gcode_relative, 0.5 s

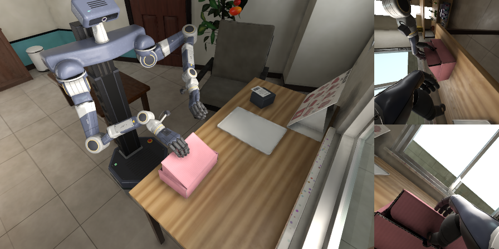R 606 -21 893, 54 5 -84, 84 9 54, 55, tips 14 12 124, 21 82 126, 4 82 125, -12 80 122, -27 78 109. L 528 223 922, 74 21 -64, -27 96 0, 40, tips 15 -19 124, 21 -74 125, 4 -74 125, -12 -75 121, -27 -77 109. Base. Camera 1030 -390 1621, -51 50 -70, 71 70 -2

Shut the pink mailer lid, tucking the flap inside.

T1 G91 G1 X-17.0 Y2.0 Z-9.2 A-0.7 B8.8 C-0.1 S45.7
T1 M100 (thumb) 0.7 4.4 0.0
T1 M100 (index) -1.0 -2.7 0.0
T1 M100 (ring) -0.1 0.4 0.1
T2 G91 G1 X0.3 Y-0.1 Z-0.2 A0.0 B0.0 C0.0 S40.0
